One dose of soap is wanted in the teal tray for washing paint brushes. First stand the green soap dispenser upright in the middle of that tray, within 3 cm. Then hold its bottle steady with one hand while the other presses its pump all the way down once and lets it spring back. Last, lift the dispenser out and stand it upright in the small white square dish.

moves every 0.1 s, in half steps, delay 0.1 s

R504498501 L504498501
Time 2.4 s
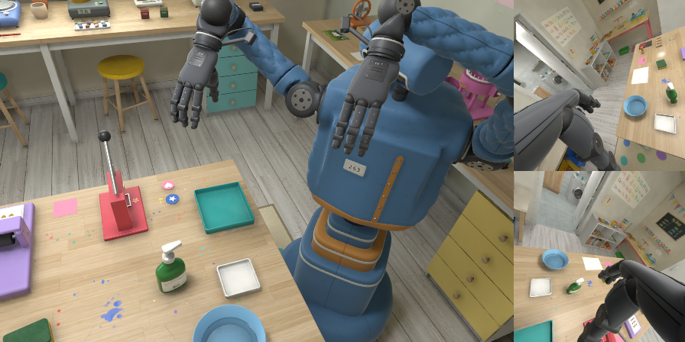C543 R476629437500600500460500409096t517487622i529606624m506607625r482607621e487610531 L552608397500600500540500591096t517513622i529394623m506393625r482393621e635586403

hold
R502498501e497494500 L503500500e500496497
R502498501e496488502 Le501488496
Re495484503 Le502482494
R504500501e493480505 Le504480493
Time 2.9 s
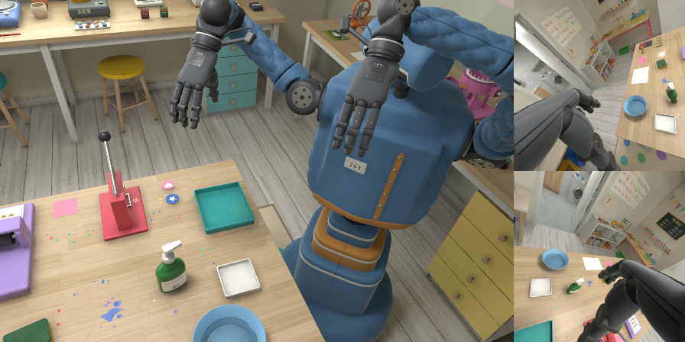C543 R475629437500600500460500408096t517487622i529606624m506607625r482607621e487609532 L552608397500600500540500592096t517513622i529394623m506393625r482393621e636584403

Re493478505 Le504476493
Re492476506 Le505474494
Re492476506 Le505472494
Re493476505 L503498503e502474494
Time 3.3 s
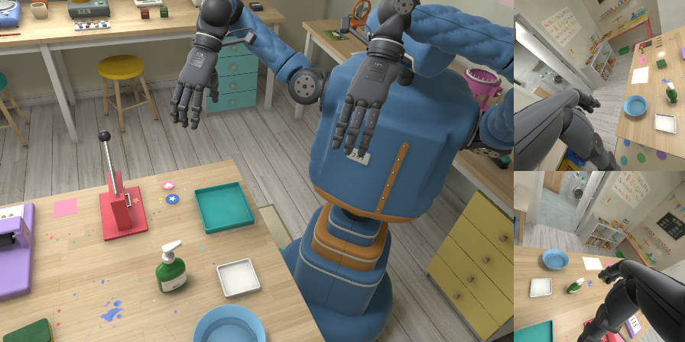C543 R476629437500600500460500409096t517487622i529606623m506607625r482607621e486604534 L552608397500600500540500592096t517513622i529394623m506393625r482393621e637579402

R503496503e493478505 Le502476494
Re495480503 Le501480496
Re496484502 L504496501e500484497
R504496501 Le501490498
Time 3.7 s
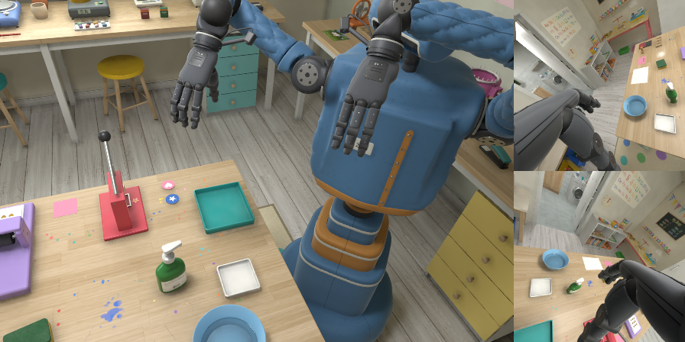C543 R476629437500600500460501409096t517487622i529606623m506607625r482607621e485599535 L552608397500600500540500591096t517513622i529394623m506393625r482393621e638573401

hold
hold
hold
hold
R497510500497504500500t500502501i500498501m500498500r500498500
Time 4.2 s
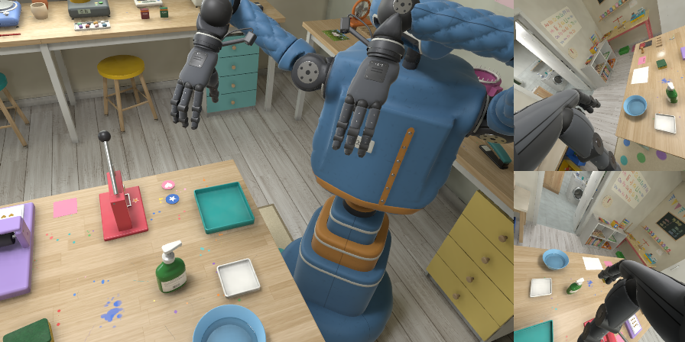C543 R476629437500600500460500408096t517487622i529606623m506607625r482607621e484598535 L552608397500600500540500592096t517513622i529394623m506393625r482393621e639572401

R488530495494510500500t500507502i499493501m500492500r501492500
R478556492490516499500t500511501i499489501m500488500r501488500
R472574489484522500500t500511501i499488500m500488500r501489500
R473582485483526498500t500505500i500499500m500501500r500495500
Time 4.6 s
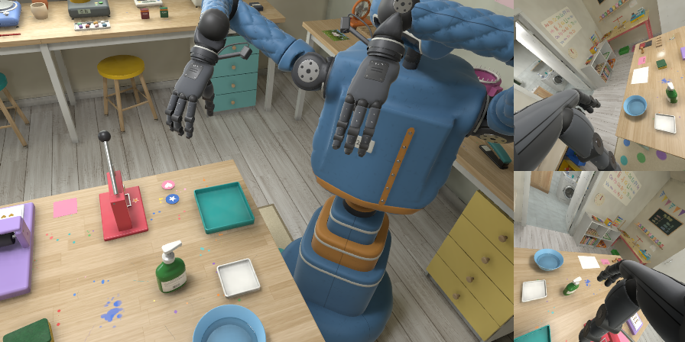C543 R472638435501600495451496413084t517496624i528596625m506597625r483597621e483602537 L552608397500600500540500591096t517513622i529394623m506393625r482393621e638571401

R475582483482528500500t500511501i500495501m500498500r500495500
R478578483482530500500t500502500i500497500m500497500r500498500
R483572483480532499500t500503500i500496500m500495500r500497500
R487568484480532499500t500498500i500501500m500499500
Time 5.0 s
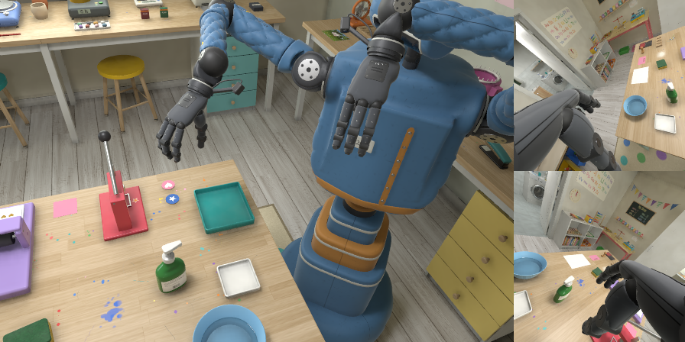C543 R466656431499598481434485427072t517504624i528590625m506593625r483592621e481607537 L552608397500600500540500592096t517513622i529394623m506393625r482393621e639571401

R490562484480530499500t500514500i500494500m500496500
R493556483480530499500t500500499i500499500m500498500
R494552482480530499500t500506500i500497500m500497500
R497548482482530500500t500493500i500502500m500499500
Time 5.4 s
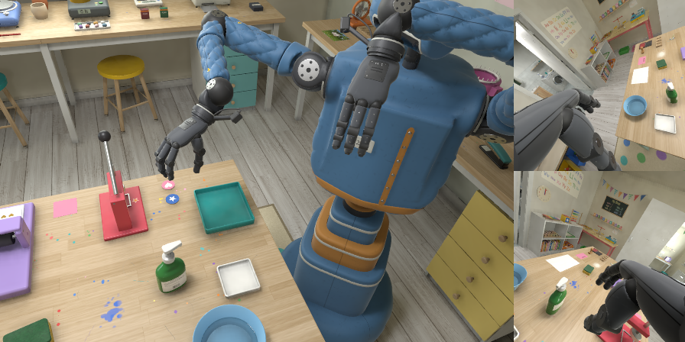C543 R463670426495594467419477447064t517509624i527588625m506590625r484590621e477617534 L552608397500600500540500592096t517513622i529394623m506393625r482393621e639571401

R499546483482532500500
R502544483480532499500
R504542483480530499500
R504540483480530499500
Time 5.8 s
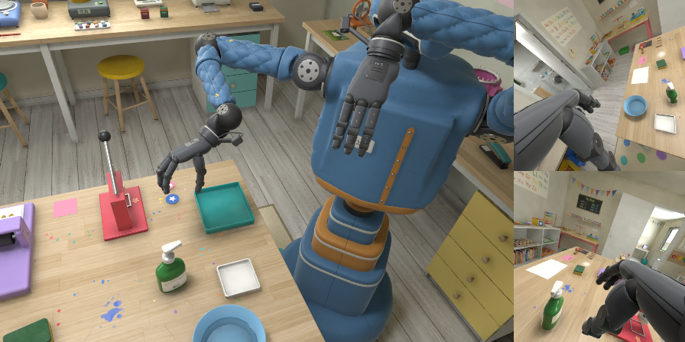C543 R462681422487589456408472471069t517504624i527589625m506590625r484590621e472631527 L552608397500600500540500592096t517513622i529394623m506393625r482393621e639571401

R506538481480532499500
R507536482482532500500
R510534482482530500500
R510532482480530499500
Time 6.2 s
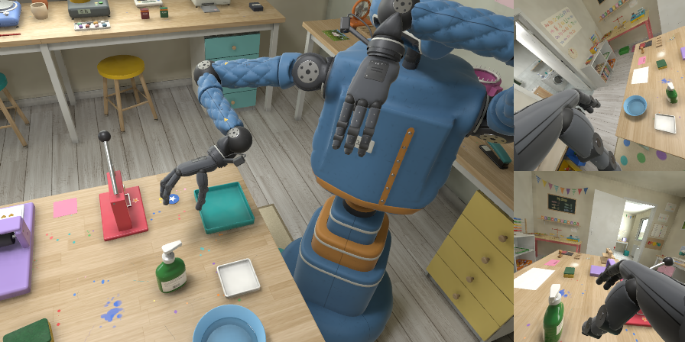C543 R463689417476582448404471497070t517504624i527589625m506590625r484590621e471649518 L552608397500600500540500592096t517513622i529394623m506393625r482393621e639571401

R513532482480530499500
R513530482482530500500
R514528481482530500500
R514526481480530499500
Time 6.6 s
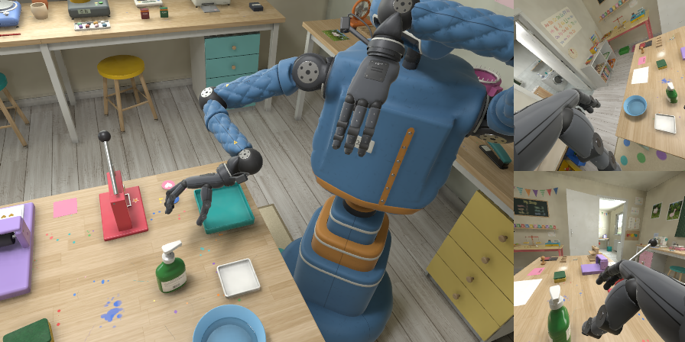C543 R464696413464574443407473523070t517504624i527589625m506590625r484590621e475667508 L552608397500600500540500592096t517513622i529394623m506393625r482393621e639571401

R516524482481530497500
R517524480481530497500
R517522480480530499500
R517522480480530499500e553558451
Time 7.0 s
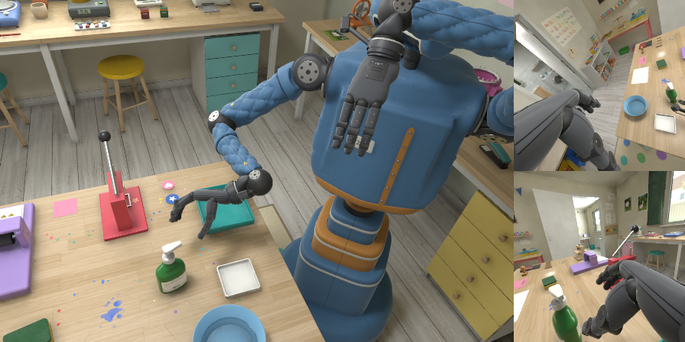C543 R467702408453566442414480548070t517504624i527589625m506590625r484590621e483680497 L552608397500600500540500592096t517513622i529394623m506393625r482393621e638571401

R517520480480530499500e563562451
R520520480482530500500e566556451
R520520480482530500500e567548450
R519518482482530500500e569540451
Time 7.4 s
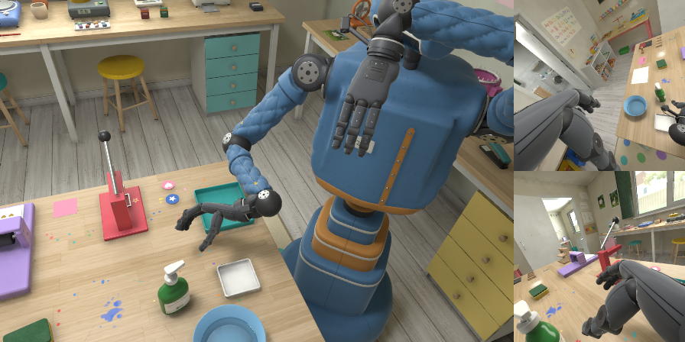C543 R470707404440558445428490568070t517504624i527589625m506590625r484590621e496693487 L552608397500600500540500592096t517513622i529394623m506393625r482393621e638571401

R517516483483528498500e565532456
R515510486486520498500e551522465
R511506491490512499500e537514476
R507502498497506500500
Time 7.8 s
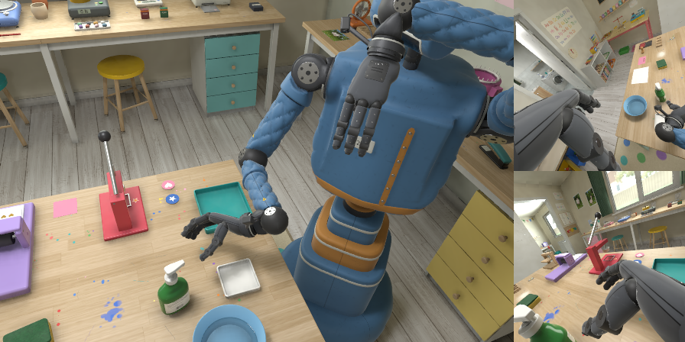C543 R472710400431553450441499581070t517504624i527589625m506590625r484590621e509700478 L552608397500600500540500592096t517513622i529394623m506393625r482393621e638571401

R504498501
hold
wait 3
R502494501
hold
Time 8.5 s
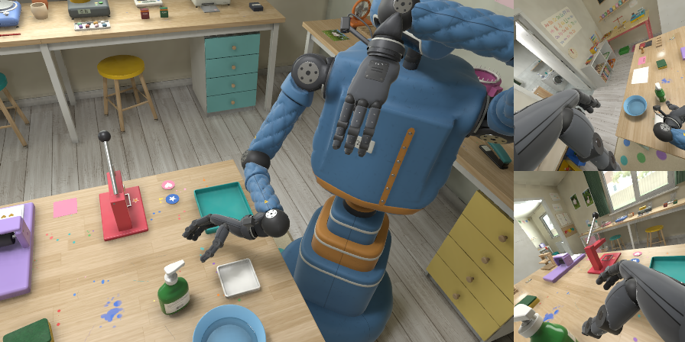C543 R473711400430553451442499582070t517504624i527589625m506590625r484590621e511701477 L552608397500600500540500592096t517513622i529394623m506393625r482393621e638571401

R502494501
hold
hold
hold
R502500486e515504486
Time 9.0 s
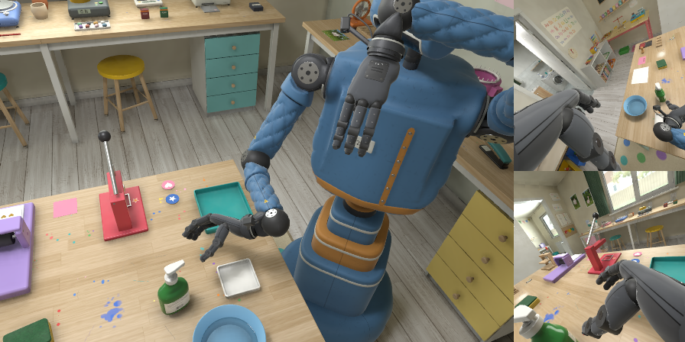C543 R473710400430553451442499582070t517504624i527589625m506590625r484590621e511700477 L552608397500600500540500592096t517513622i529394623m506393625r482393621e638571401

R502502467498498499500e532506472
R500504445498494499500e545504457
R498508429499492502500
R488518429
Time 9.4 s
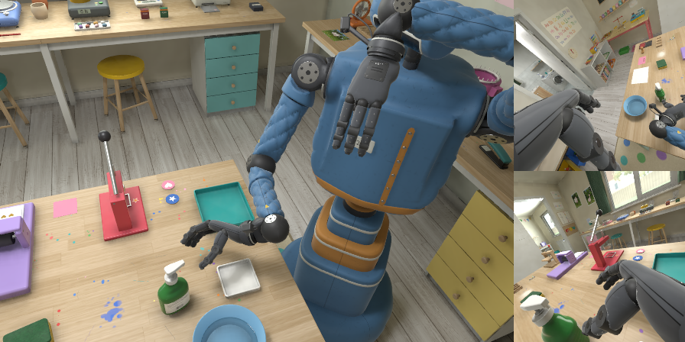C543 R472711393432553450441500581070t517504624i527589625m506590625r484590621e517701471 L552608397500600500540500592096t517513622i529394623m506393625r482393621e638571401

R473526437500496500500
R462530449
R459532462e490470460
R464526471e488472465
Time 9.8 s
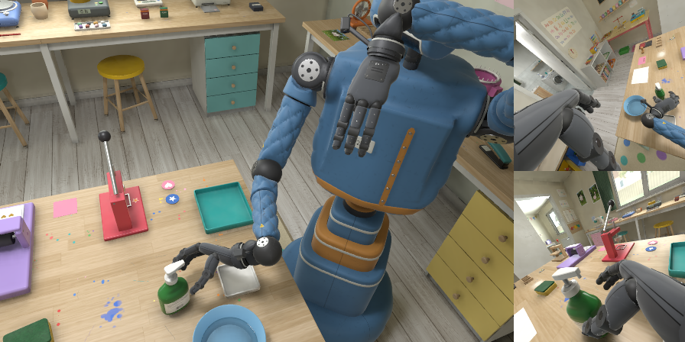C543 R467717378433553448439500579070t517504624i527589625m506590625r484590621e519697460 L552608397500600500540500592096t517513622i529394623m506393625r482393621e638571401

R472518481
R488508490
hold
hold
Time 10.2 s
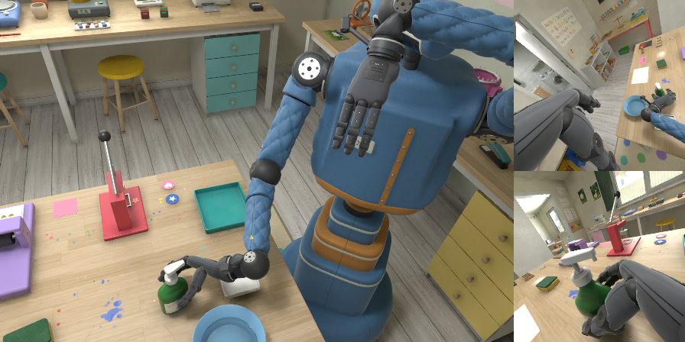C543 R460722373433553448438500579070t517504624i527589625m506590625r484590621e518692454 L552608397500600500540500592096t517513622i529394623m506393625r482393621e638571401

hold
Ri500499500m500497500r500497500
Rt500505500i499494500m500492500r501492500
Rt500509500i499490500m500488500r501488500
Ri499490500m500488500r501488500
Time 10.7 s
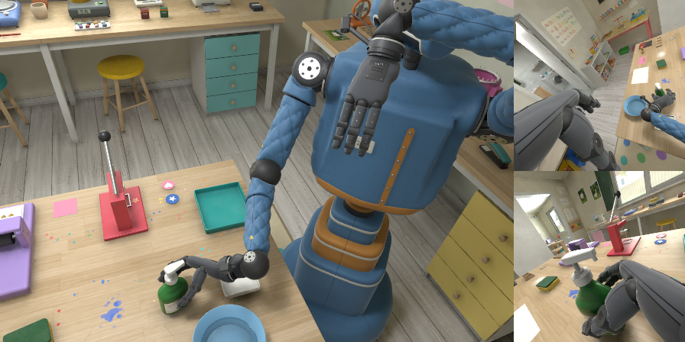C543 R461722373433553448438500579066t517504624i527587625m506586625r484587621e518692454 L552608397500600500540500592096t517513622i529394623m506393625r482393621e638571401

Rt500508500i499490500m500488500r501488500
Rt500497500i499489500m500495500r500495500
Ri499493500m500499500r500495500
Rt500504499i500496499m500497499r500499500
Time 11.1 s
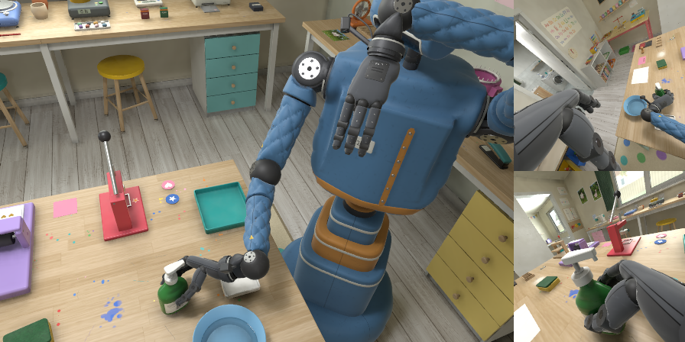C543 R461722373433553448438500579047t517511624i526574625m506574625r485573621e518692454 L552608397500600500540500592096t517513622i529394623m506393625r482393621e638571401

Rt501521497i499490497m500493498r500497499
Rt502534493i499483495m500490497r500495499
R502492501t503537491i498480494m500489497r500494499 L502498501
R502478501t503539490i498477493m500486496 L496504507499504504500
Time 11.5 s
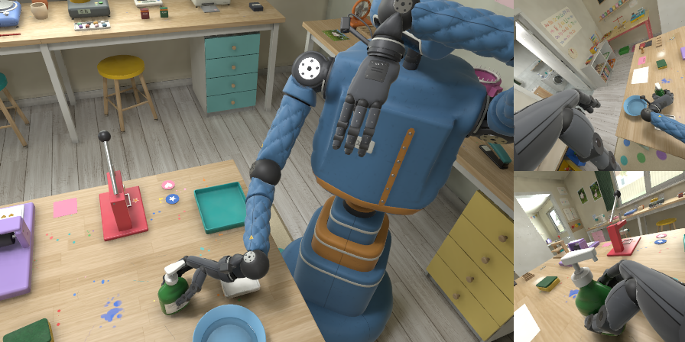C543 R460722373433553448438500579044t517512624i526571625m506572624r485572621e518692454 L552608397500600500540500592096t517513622i529394623m506393625r482393621e638571401

R500460506i498476493m500485496 L490512512496512507500
R497440516499498502500r500494498 L481522518496518510500
R491432532500494500500i498478493 L472530523495524515500
R478452563500490500500 L466536527496528517500
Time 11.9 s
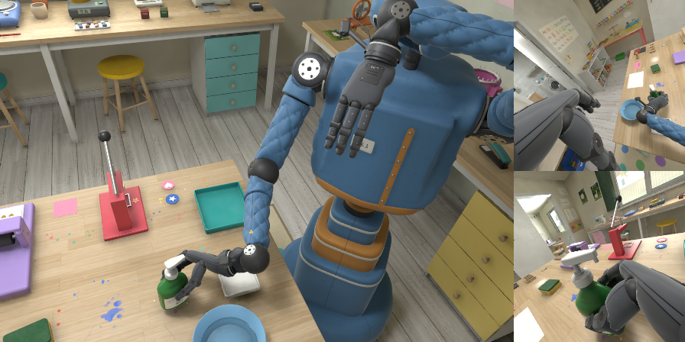C543 R460715375434553447438500578043t516512624i526570625m506571625r485571621e516693457 L549611399495600498547504588096t517513622i529394623m506393625r482393621e639573400

R470480590500486500500t505538490i498480493m500487496r500496499e449524604 L465538528494530519500
R469494603499482502500t505537491i498480494m500488496e447520626 L462538528494530519500
R476494604499480502500t505536491i498481494e451510633 L464538527494530519500
R488496606500478500500t504535492 L465538525494530519500
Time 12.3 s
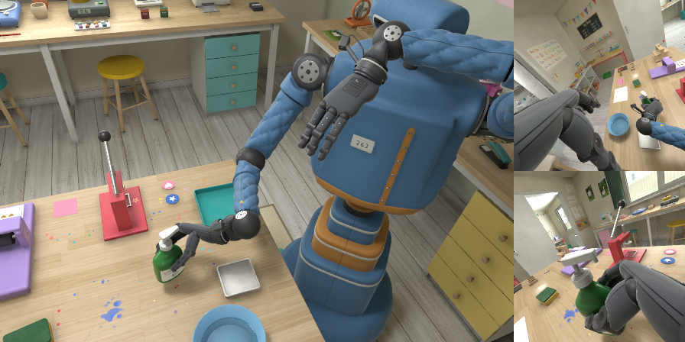C543 R455709392440553440430500571043t516512624i526570625m506571625r485571621e506698478 L540620405482598497564515575096t517513622i529394623m506393625r482393621e638577395

R496494605499476502500 L465538525493530520500
R506496606499474502500t504534492e467468646 L466538527494530519500
R517496605500472500500e468446647 L465538528494530519500
R528496599500472500500e474430637 L465538525494530519500
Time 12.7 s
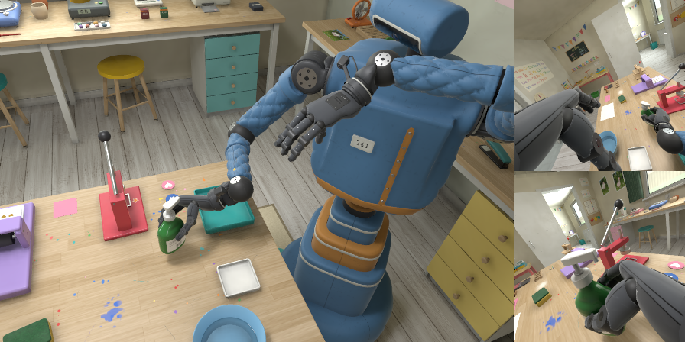C543 R454710414452553430418500557043t516511624i526570625m506571625r485571621e498695510 L531629410468595498577528557096t517513622i529394623m506393625r482393621e636584390

R536498592500472503500e472410621 L468538525494530519500
R543500579500474503500e473406598 L470536522496526517500
R546500566500476500500 L473532519495524515500
R550500562500476500500e515440574 L473528519495524515500
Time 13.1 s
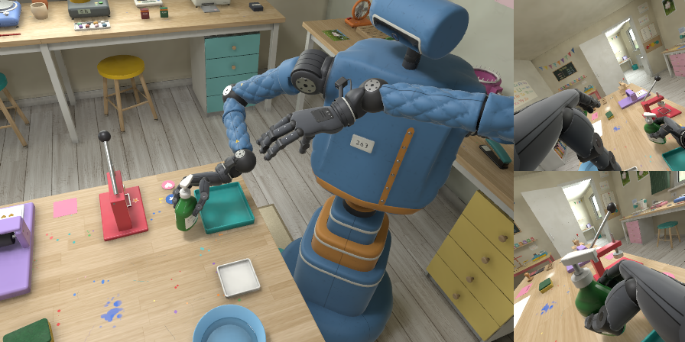C543 R462710434468552421407500538043t516511624i526570625m506571625r485570621e492676538 L522637416455589502583540538096t517513622i529394623m506393625r482393621e632593385

R558500564500476500500e553466586 L472530520497524516500
R566502568500474500500e586482590 L469534523496526517500
R570502563500474500500e606490589 L468536522496528517500
R571502556500474500500e613490577 L469534521494526516500
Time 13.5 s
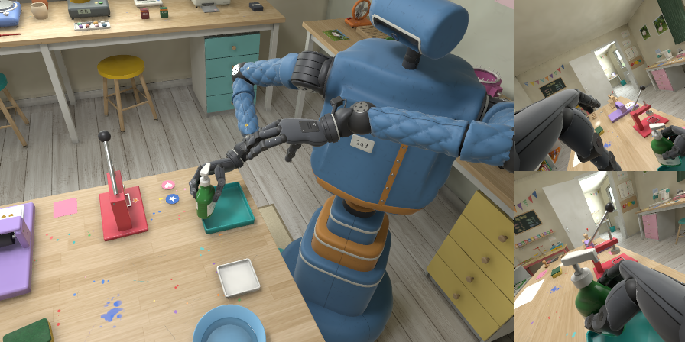C543 R475711447484553416402501519043t516511624i526570625m506571625r485570621e502666556 L515644420447584509584551521096t517513622i529394623m506393625r482393621e628605381

R557502541502480501500e596494554 L476526516497520513500
R539500528502488501500e569498530 L485516511498514509500e488552495
R521498513499494502500 L493506505498506506500e497534495
hold
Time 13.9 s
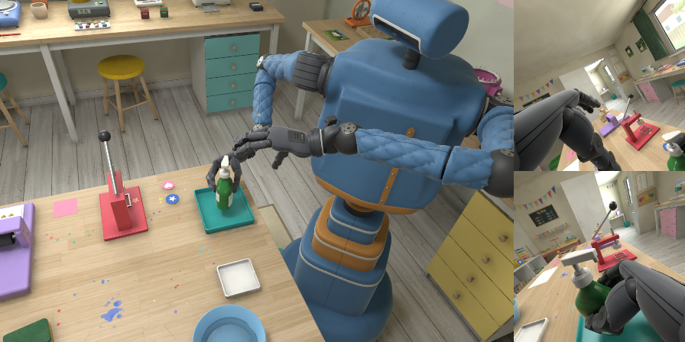C543 R487712456496553415400500505043t516511624i526570625m506571625r485570621e523665569 L509651424441579515581559506096t517513622i529394623m506393625r482393621e624618379

Rt505535492 L503496503
R503496503
R503498503
R502508501501500498500
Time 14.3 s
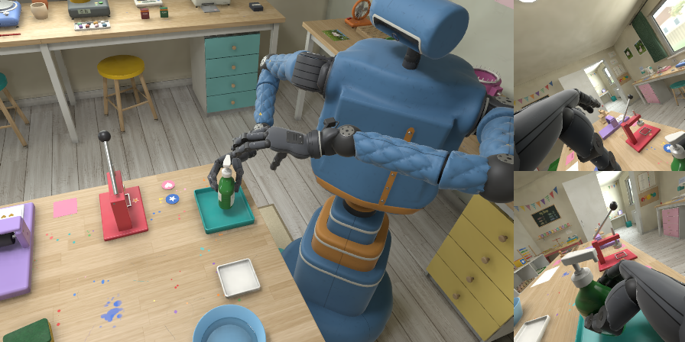C543 R488712457497553415400500504043t517511624i526570625m506571625r485570621e525665570 L508651424440579515580560505096t517513622i529394623m506393625r482393621e624620379

R503518500e514520493
R502526501e529530494
R500530503501500498500e535534490
R502528501e526528491
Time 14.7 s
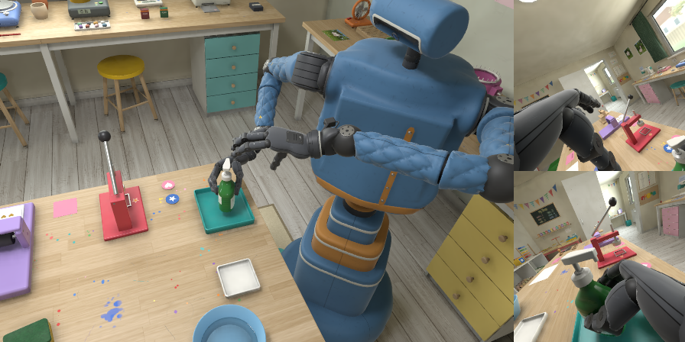C543 R487716457497553415400500504043t517511624i526570625m506571625r485570621e528669569 L508651424440579515580560505096t517513622i529394623m506393625r482393621e624620379

R503522500e518522492
R502512501e507512495
Re500504497
R502500501501500498500
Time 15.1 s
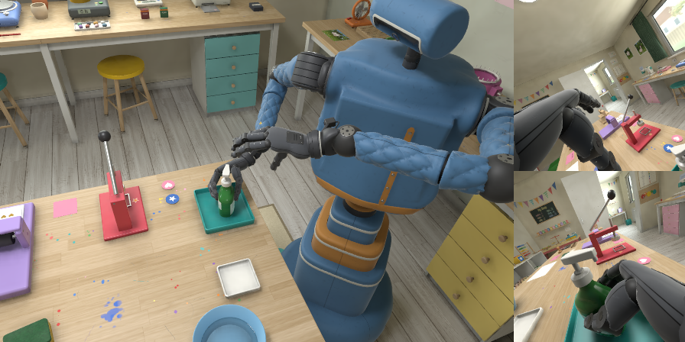C543 R487721456498553415400501503043t518511624i526570625m506571625r485570620e533674567 L509651424440579515580560505096t517513622i529394623m506393625r482393621e624620379

Rt503536491r500497500
hold
Rt502528495i499486496m500491497r500498500 L502498501
Rt500509499i500495499m500497499r500499500 L499504507502502501500
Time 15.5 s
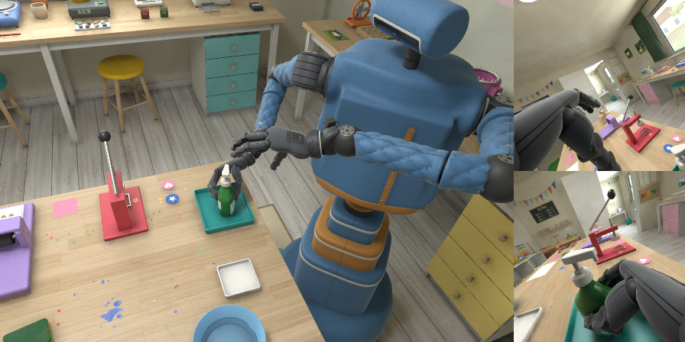C543 R487721456498554416400501503043t518511624i526570625m506571624r485570621e533673567 L508651424440579515580560505096t517513622i529394623m506393625r482393621e624620379

Rt500499500i500501500m500501500r500500499 L495510515500504503500e492528501
Rt500499500i500501500m500501500r500501500 L489516522499506504500e483548504
Rt500499500i500502500m500502500r500502500 L485522527499506504500e482556506
Rt500499500i500502500m500503500r500503500 L488520524499506504500e482550508
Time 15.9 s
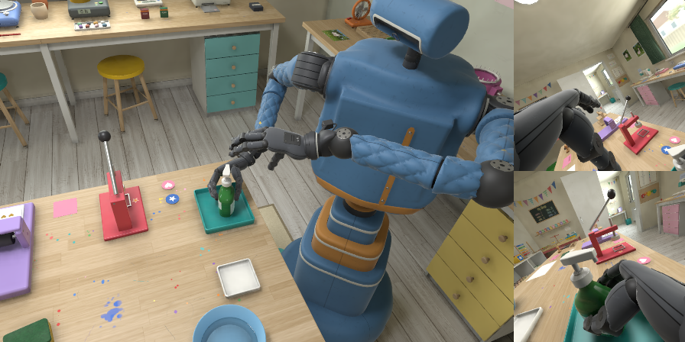C543 R487722457498554416400501503047t518508624i526571625m506572625r485570620e533673567 L507653427439578517579561503096t517513622i529394623m506393625r482393621e622625379

Rt500497500i501507500m500507500r499508500 L493512518e489538506
Rt500494500i501513500m500512500r499513500 L498504511499502502500
Rt499494500i501513500m500512500r499513500
Rt499499500
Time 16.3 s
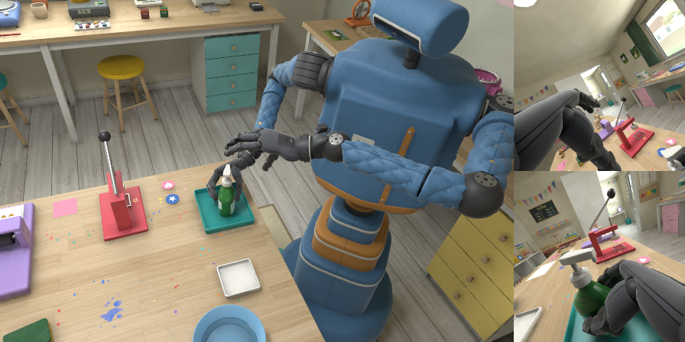C543 R487722457498554416400501503057t518505624i526579625m506579625r485579621e533673567 L504657431438577518578563500096t517513622i529394623m506393625r482393621e619633381

Rt499503500
Rt500504500
Rt500503500
L504496501
L507494501
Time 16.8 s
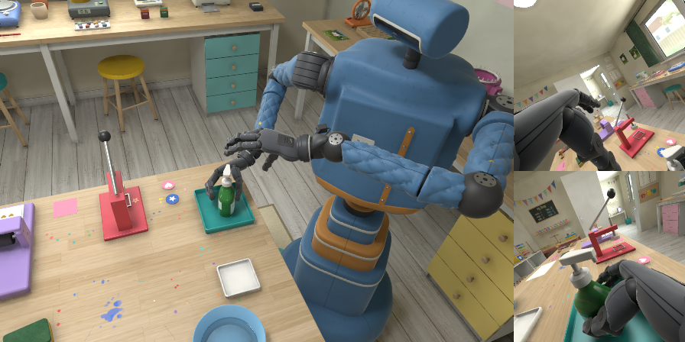C543 R487722457498554416400501503065t517506624i527587625m506587625r484587621e533673567 L504657431438577518578563500096t517513622i529394623m506393625r482393621e619633381

hold
hold
hold
Lt504498501i500498499
Lt530479502i501494497m500493499r500498499
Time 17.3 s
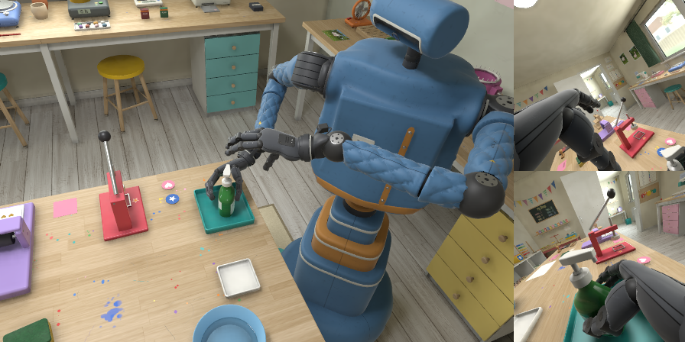C543 R487722457498554416400501503065t517506624i527587625m506587625r484587621e533673567 L505657431438577518578563500096t517513622i529394623m506393625r482393621e619633381

Lt555449492i502478487m500482496r499488495
Lt555423472i504469480m500467487r498481491
Lt521412455i504470477m500468484r497469480
Lt487430459i502482484m500478487r498479486
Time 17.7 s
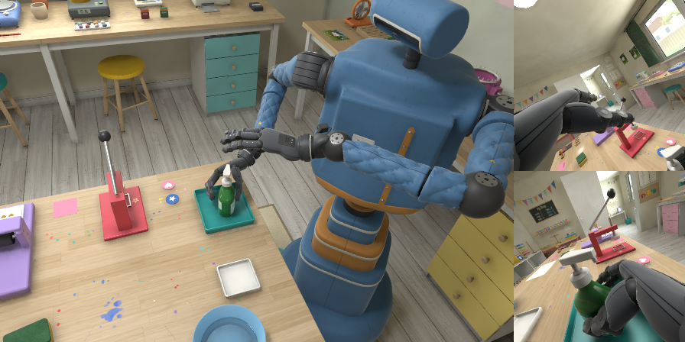C543 R487722457498554416400501503065t517506624i527587625m506587625r484587621e533673567 L505657431438577518578563500067t580453607i532371611m506367617r480378614e619633381

Li501493493m500487489
Lt489489495i500498498m500496496r499494494
Lt498506506i498516513m500517511r500502502
Lt494520513i494550527m500563519r504536518
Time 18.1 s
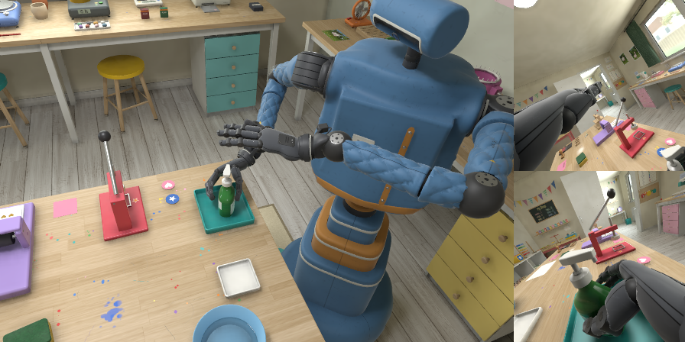C543 R487722457498554416400501503065t517506624i527587625m506587625r484587621e533673567 L505657431438577518578563500028t563400576i533361601m506351605r478359600e619633381

Lt482532512i492574523m500596490r508584507
Lt470542503i493572508m500582457r508592465
Lt468539495m500542453r504558450
Lt480524494i498521496r501518463
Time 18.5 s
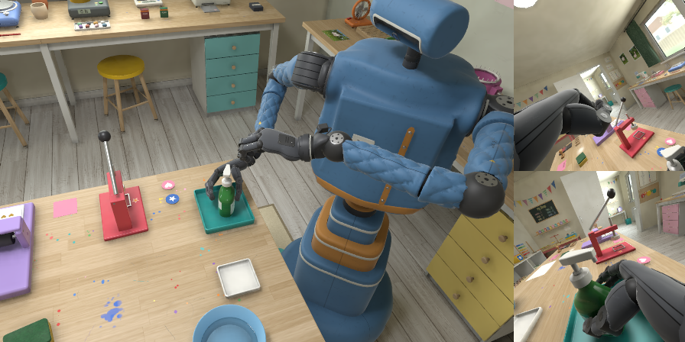C543 R487722457498554416400501503065t517506624i527587625m506587625r484587621e533673567 L505657431438577518578563500000t540437587i525440627m506453590r487454592e619633381

Lr500502489
Lt496502497r500501495
Rt500505500i500495500m500495500r500495500 L499502507500502500500t497502498i500504499
Rt500511500i499490500m500489500r501489500 L493510515500504503500i500502500e491532508
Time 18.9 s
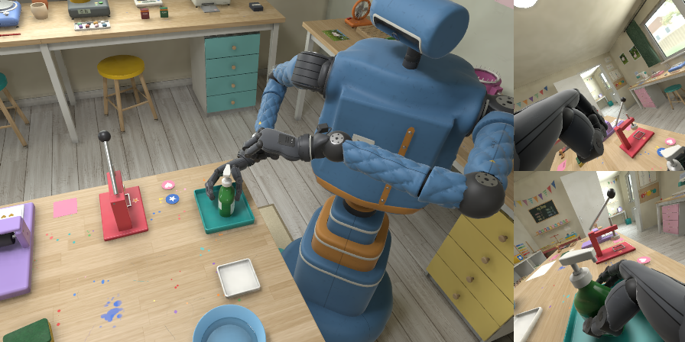C543 R487722457498554416400501503064t517506624i527587625m506587625r484587621e533673567 L505657431438577518578563500000t525455583i524451624m506456575r487460568e619633381

Rt500512500i499489500m500488500r501488500 L485522527499508504500t499500498e480562517
Rt500498500i499488500m500488500r501488500 L476536543496512507500e474580527
Rt500501500i500499500m500501500r500497500 L468546555496514510500e470590540
Rt501516498i500496499m500499499r500499500 L465552562498514511500i500501500e467594553
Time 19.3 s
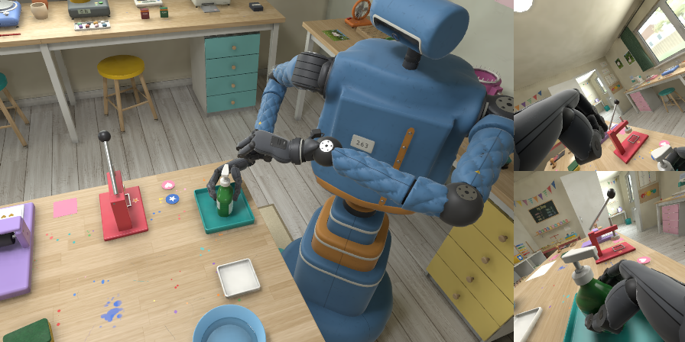C543 R487722457498554416400501503047t517511624i526574625m506574625r485573621e533674567 L500663438437575522575565493000t524456581i523453624m506456575r487460567e615644384

Rt502534493i499491497m500498498 L465556562498516511500e468588562
Rt503537490i499482495m500491497r500494499 L465560559496516510500i500501500e472578566
Rt503532491i498480495m500490497 L471562549498512509500e479564561
Rt503535489i498476494m500485496 L483566535498508506500i500501500e488550548
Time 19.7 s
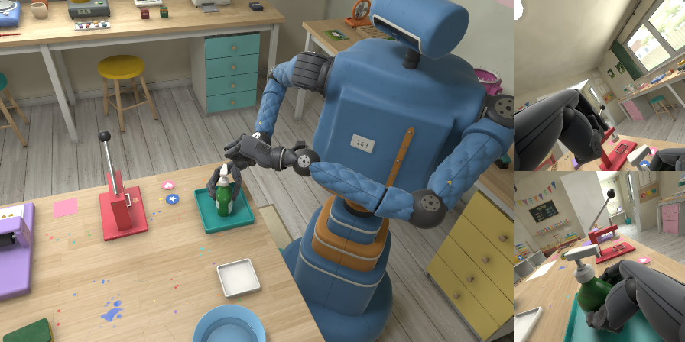C543 R487722457498554416400501503043t517517623i526576624m506577624r485576621e533673567 L491676452435570528569571483000t524456580i524452624m506456575r487460567e609663397

L491562519e495540536
Rt503536489m500486497 L499546507502502501500e502530525
L503528503e502518513
L504512501
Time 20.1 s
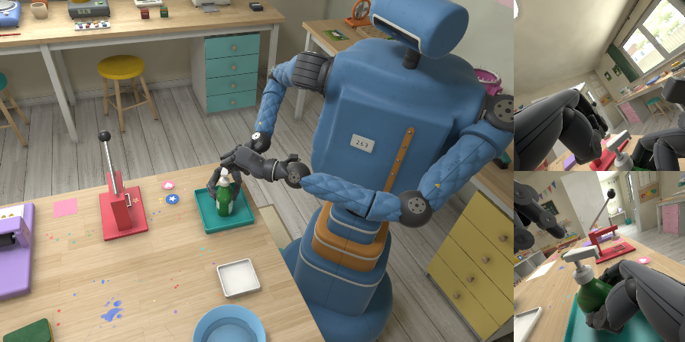C543 R487722457498554416400501503043t516516624i526575624m506575624r485575621e532673567 L489689455434569530567572481000t524456580i523453624m506456575r487460567e607672405

hold
hold
L497504500497500500500
L492512501
L493518502
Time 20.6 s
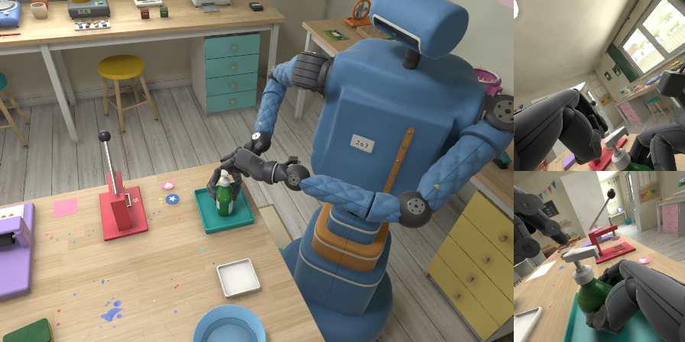C543 R487722457498554416400501503043t516516624i526574624m506575624r485574621e532673567 L489690455434569529567572481000t524456580i523453624m506456575r487460567e607673406

L499522502500498500500
L503522500
L504524501
L503526500
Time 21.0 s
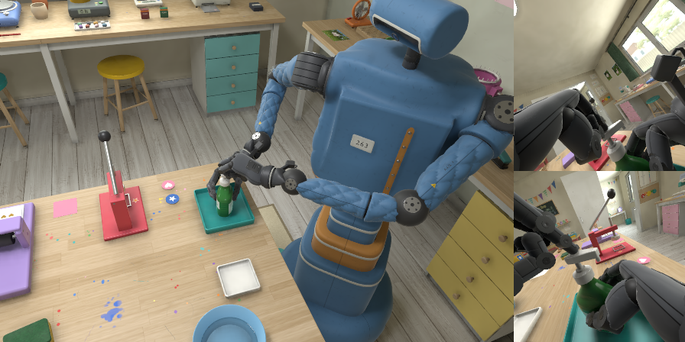C543 R487722457498554416400501503043t516516624i526574624m506575625r485574621e532673567 L488695455434569529567572481000t524456580i524452624m506456575r487460567e607675409

L503526500498500499500
L501522498
Li500503499
hold
